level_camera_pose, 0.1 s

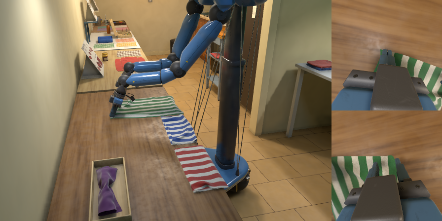R -336 704 1724, -40 91 -8, -20 0 98, 48. L -338 722 1505, -40 91 -8, -20 0 98, 3. Base. Camera 1540, -1 42 91, 100 2 0
R416676681460591492480500598048 L415680626460591492480500598003 B500500500

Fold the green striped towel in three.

L416681626461592492480500598004
